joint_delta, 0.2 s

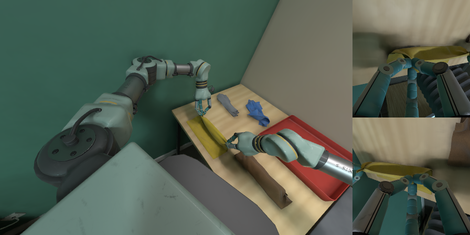R joints 79 29 -97 116 -135 62 47, 455 22 76, 20 50 -85, -82 -39 -42, 2, tips 0 -5 148, 9 6 148, -7 7 147. L joints 83 40 -95 71 -96 96 -75, 538 226 77, -22 -35 -91, 33 -90 27, 1, tips 0 7 146, 4 -3 146, -12 -5 146. Torso joints 361. Base. Camera 86 50 591, 49 41 -77, 64 -77 0

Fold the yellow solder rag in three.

R511501479510497476428498t500513493i485491491m514489490 L505497487495501516388499t500491495i487508491m513505493 B500500500
